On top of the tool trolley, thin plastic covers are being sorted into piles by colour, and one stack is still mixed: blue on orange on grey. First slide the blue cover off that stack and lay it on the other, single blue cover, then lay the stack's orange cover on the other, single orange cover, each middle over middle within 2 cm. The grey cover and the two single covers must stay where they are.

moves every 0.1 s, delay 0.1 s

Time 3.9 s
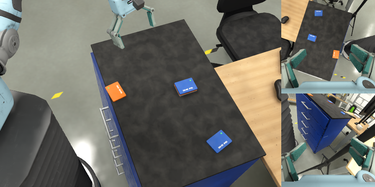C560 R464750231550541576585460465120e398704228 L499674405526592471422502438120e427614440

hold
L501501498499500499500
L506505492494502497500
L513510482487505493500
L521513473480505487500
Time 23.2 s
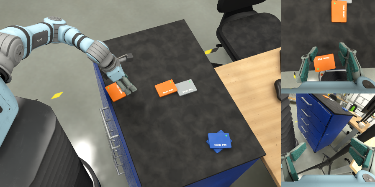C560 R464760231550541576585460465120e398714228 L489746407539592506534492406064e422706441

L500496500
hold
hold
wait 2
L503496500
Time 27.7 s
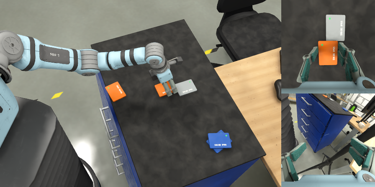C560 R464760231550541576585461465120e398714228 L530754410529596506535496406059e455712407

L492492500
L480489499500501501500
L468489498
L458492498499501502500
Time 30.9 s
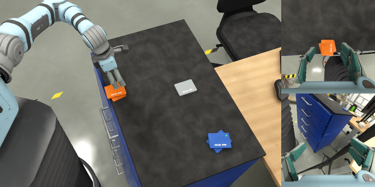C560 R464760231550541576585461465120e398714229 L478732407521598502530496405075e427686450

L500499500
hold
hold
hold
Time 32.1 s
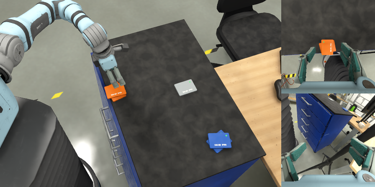C560 R464760231550541576585461465120e398714228 L478731407521598502530496405075e427684450

done
